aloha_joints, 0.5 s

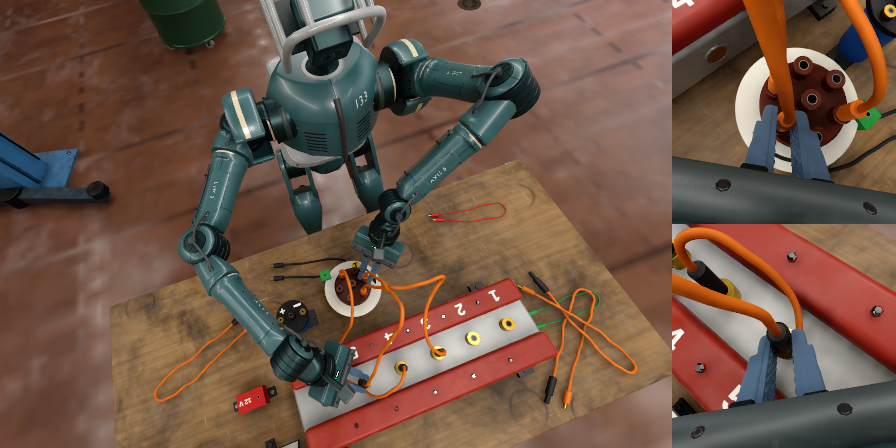R joints 85 33 -84 60 -77 56 151, 679 -162 936, 39 49 -78, 77 -64 -2, 15. L joints 123 11 -127 108 81 -28 55, 462 -62 941, 37 -45 -82, -77 -64 0, 14. Torso joints 343. Base. Camera 662 -157 1711, -43 9 -90, 34 94 -7
[2.138, 0.199, -2.211, 1.892, 1.422, -0.490, 0.964, 0.12, 1.482, 0.575, -1.466, 1.046, -1.342, 0.974, 2.641, 0.14, 0.343, 0.000, 0.000, 0.000]

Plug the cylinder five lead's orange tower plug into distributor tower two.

[2.130, 0.198, -2.213, 1.888, 1.416, -0.487, 0.957, 0.26, 1.482, 0.570, -1.469, 1.038, -1.344, 0.978, 2.640, 0.28, 0.343, 0.000, 0.000, 0.000]
